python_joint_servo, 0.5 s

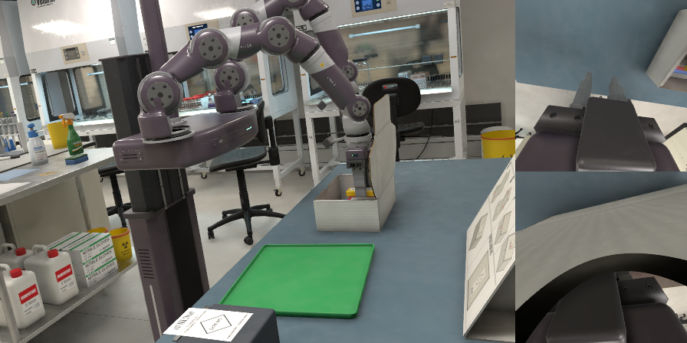R joints -33 57 19 70 0 35 33, 462 72 57, -1 0 -100, 0 -100 0, 33. L joints 19 25 29 105 0 20 -18, 391 301 134, 1 0 -100, 1 -100 0, 34. Torso joints 817. Base. Camera 802 -1218 461, -43 87 -23, 90 41 -14
right.servo_j([-0.576, 0.989, 0.327, 1.219, 0.001, 0.612, 0.575])
right.gripper.move(0.033)
left.servo_j([0.325, 0.441, 0.498, 1.840, -0.006, 0.354, -0.308])
left.gripper.move(0.034)
torso.move(0.817)
base.move(0.000, 0.000, 0.000)

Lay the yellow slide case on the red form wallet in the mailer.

right.servo_j([-0.571, 1.056, 0.322, 1.166, 0.001, 0.599, 0.570])
right.gripper.move(0.029)
left.servo_j([0.325, 0.444, 0.496, 1.837, -0.002, 0.358, -0.312])
